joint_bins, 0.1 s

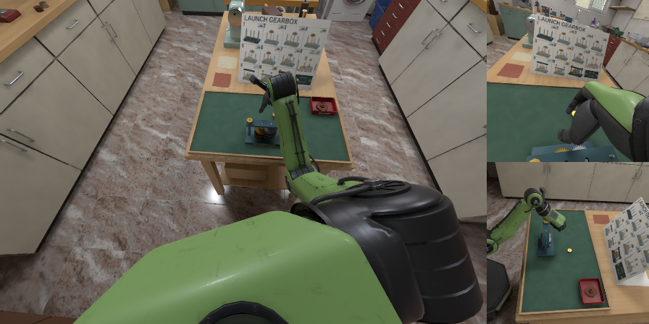R joints 24 13 110 -98 51, 574 -246 142, 19 26 -95, 69 -72 -6, 22, tips 14 21 124, 15 72 126, 7 43 73, -10 41 65. Torso joints 685. Base. Camera 110 -19 639, 43 -13 -89, -29 -96 0

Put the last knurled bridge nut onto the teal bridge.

137 134 109 134 119 58 128 128 128 128 128 128 128 128 128 128 128 128 128 128 128 128
